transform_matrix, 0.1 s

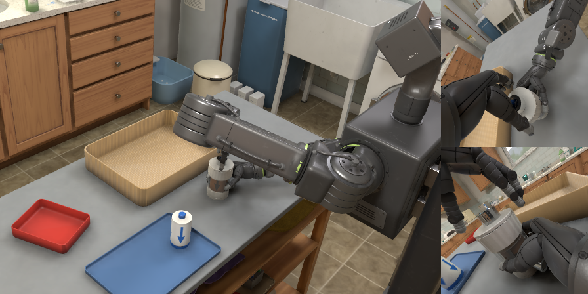R 503 25 847, 0 96 -28, 100 0 1, 57, tips 13 5 104, 17 74 105, 3 75 105, -11 76 102, -24 73 91. L 502 15 925, -7 13 -99, -51 85 15, 81, tips 13 10 103, 18 -88 105, 3 -90 105, -11 -90 102, -23 -85 87. Base. Camera -212 1010 1800, 49 -67 -56, -76 -64 11
right matrix: -0.006 1.000 0.001 0.503 0.276 0.001 0.961 0.025 0.961 0.006 -0.276 0.847; gripper: 0.057; thumb: 0.013 0.005 0.104; index: 0.017 0.074 0.105; middle: 0.003 0.075 0.105; ring: -0.011 0.076 0.102; little: -0.024 0.073 0.091
left matrix: -0.856 -0.512 -0.069 0.502 -0.517 0.845 0.135 0.015 -0.011 0.151 -0.988 0.925; gripper: 0.081; thumb: 0.013 0.010 0.103; index: 0.018 -0.088 0.105; middle: 0.003 -0.090 0.105; ring: -0.011 -0.090 0.102; little: -0.023 -0.085 0.087
base: 0.000 0.000 0.000

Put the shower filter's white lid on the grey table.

right matrix: -0.001 1.000 -0.002 0.503 0.274 0.002 0.962 0.026 0.962 0.001 -0.274 0.846; gripper: 0.042; thumb: 0.015 0.044 0.095; index: 0.017 0.056 0.104; middle: 0.004 0.065 0.104; ring: -0.010 0.071 0.103; little: -0.023 0.072 0.092
left matrix: -1.000 0.007 0.001 0.501 0.007 0.991 0.137 0.016 0.000 0.137 -0.991 0.925; thumb: 0.013 0.011 0.103; index: 0.018 -0.089 0.104; little: -0.023 -0.088 0.085
